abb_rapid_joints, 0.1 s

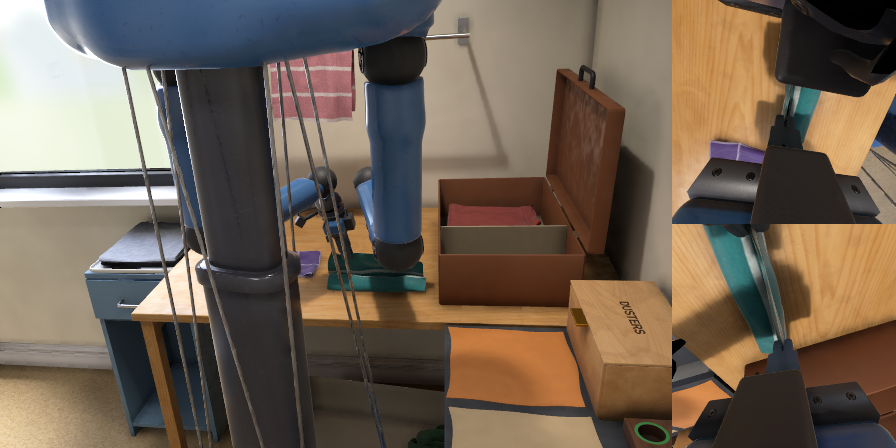R joints -28 -3 106 -17 -97 -75, 422 -106 852, 21 -22 -95, 96 20 17, 2. L joints -31 -7 110 1 -89 -48, 394 24 852, 20 -15 -97, -96 -21 -17, 3. Torso joints 733. Base. Camera -895 -507 1516, 85 37 -38, 37 -93 -8
T_ROB_R: MoveAbsJ [-28.2,-3.3,105.7,-17.1,-97.2,-75.4], vmax, fine, tool0;
T_ROB_R: g_MoveTo 2.3;
T_ROB_L: MoveAbsJ [-30.6,-6.8,109.9,1.3,-88.5,-48.1], vmax, fine, tool0;
T_ROB_L: g_MoveTo 2.7;
Set_torso [732.9];
Set_base [0.0,0.0,0.0];

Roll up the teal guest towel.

T_ROB_R: MoveAbsJ [-28.5,-4.0,106.3,-17.3,-96.6,-75.0], vmax, fine, tool0;
T_ROB_R: g_MoveTo 0.0;
T_ROB_L: MoveAbsJ [-31.2,-7.4,110.3,0.8,-87.9,-47.6], vmax, fine, tool0;
T_ROB_L: g_MoveTo 4.0;
Set_base [0.1,0.0,0.0];
